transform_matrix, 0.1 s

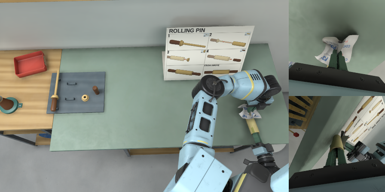R 448 85 42, 71 68 -19, -41 61 67, 7. L 528 158 54, -14 -14 -98, 69 -73 1, 3. Base. Camera -76 362 1097, 29 23 -93, 63 -78 0
right matrix: -0.575 -0.412 0.706 0.448 0.397 0.615 0.682 0.085 -0.715 0.673 -0.190 0.042; gripper: 0.007
left matrix: 0.712 0.688 -0.138 0.528 0.674 -0.725 -0.142 0.158 -0.198 0.008 -0.980 0.054; gripper: 0.003
base: 0.000 0.000 0.000

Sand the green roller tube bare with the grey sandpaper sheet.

right matrix: -0.583 -0.396 0.710 0.448 0.416 0.605 0.679 0.085 -0.698 0.691 -0.187 0.042; gripper: 0.022
left matrix: 0.714 0.687 -0.137 0.496 0.673 -0.727 -0.139 0.130 -0.195 0.007 -0.981 0.057; gripper: 0.006
